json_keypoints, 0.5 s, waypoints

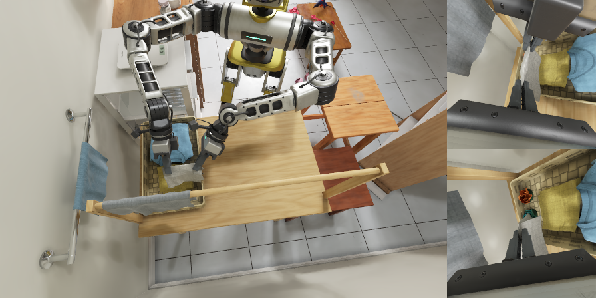R 659 -175 175, 60 21 -77, -71 -29 -64, 5. L 623 -86 176, 69 -34 -63, -72 -29 -63, 4. Base. Camera 829 60 885, -38 -10 -92, -26 97 0
{"right": {"points": [586.3, -200.2, 267.0, 667.8, -171.7, 182.7, 650.0, -179.0, 166.7]}, "left": {"points": [539.9, -45.1, 252.1, 614.3, -89.8, 168.4, 631.6, -82.9, 183.5]}, "base": [0.0, 0.0, 0.000]}

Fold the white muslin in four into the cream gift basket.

{"right": {"points": [611.2, -235.4, 221.1, 700.7, -205.8, 145.5, 683.3, -212.9, 126.9]}, "left": {"points": [567.6, -80.0, 206.0, 650.9, -122.2, 130.0, 664.1, -116.9, 144.1]}}
